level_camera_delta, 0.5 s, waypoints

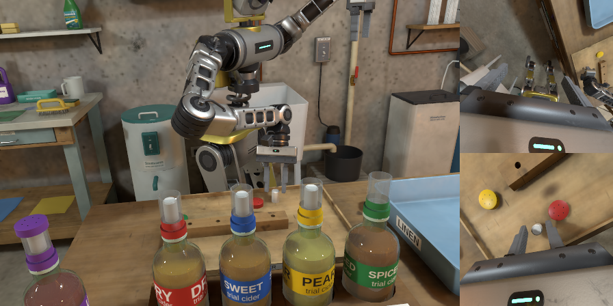R 103 481 881, -9 92 -38, -97 0 24, 37. L 403 102 1156, 0 100 0, -57 0 -82, 110. Base. Camera 529, -2 38 92, 100 5 0

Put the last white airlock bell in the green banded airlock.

R501478495500499500477 L500500500 B500500500
